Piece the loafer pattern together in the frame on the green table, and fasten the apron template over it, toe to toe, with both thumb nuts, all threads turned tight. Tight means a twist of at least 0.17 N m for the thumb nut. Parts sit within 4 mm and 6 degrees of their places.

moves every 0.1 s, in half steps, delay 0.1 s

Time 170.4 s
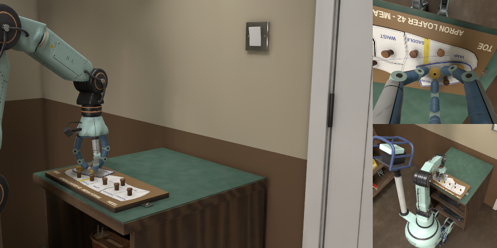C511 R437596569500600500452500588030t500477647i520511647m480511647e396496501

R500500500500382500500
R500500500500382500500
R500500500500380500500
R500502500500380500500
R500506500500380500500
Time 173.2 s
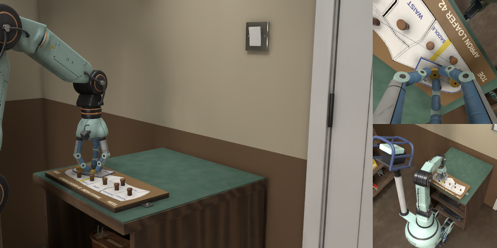C511 R437597569500600500421500562019t500482646i516507646m487510646e396497501

R500500500500620500500
R500500500500618500500i490496495m509492495
R500500500501618501500
R500500500501620501500
R500500500500620500500
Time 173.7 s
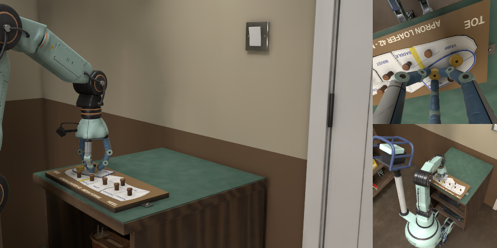C511 R437597569500600500533500594019t500482646i515509646m485508646e396497501

R500500500500616500500
R500502500500618500500
R500504500500620500500
R500502500500618500500
R500500500500620500500
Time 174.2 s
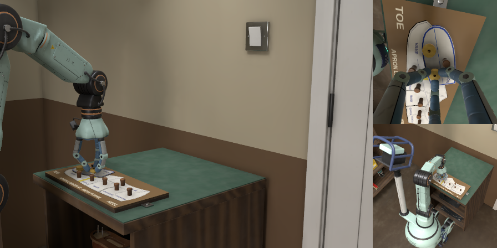C511 R437598569500600500597500524019t500482646i515508645m485509646e396497501

R500500500500620500500
R500502500500618500500
R500502500500620500500
R499502501500618500500
R499502501501618499500i492496497m509491495
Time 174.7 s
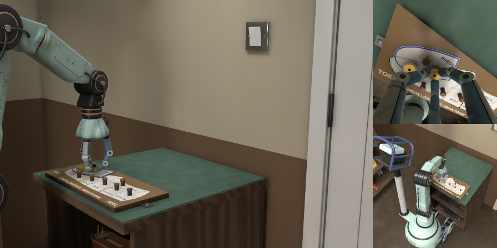C511 R437597569500600499563500422019t500482646i515508645m485509646e396497502

R500500500501620499500
R500500500500610500500
R500502500500568500500
R500502500500524500500
hold
